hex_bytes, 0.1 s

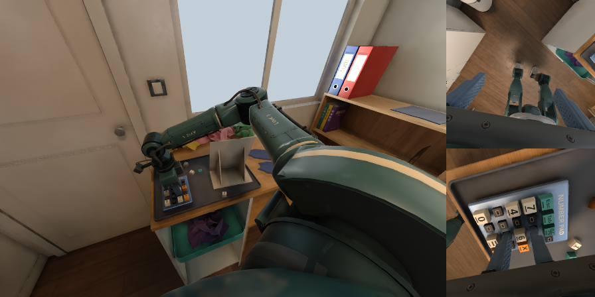R -172 454 367, 13 99 5, -35 0 94, 30. L -375 165 21, 0 100 0, 67 0 74, 110. Base. Head -48 36. Camera 500, 0 59 81, 100 0 0

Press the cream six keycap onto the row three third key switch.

7E380D7BE800800800BB3800800800800800800000800800800800800
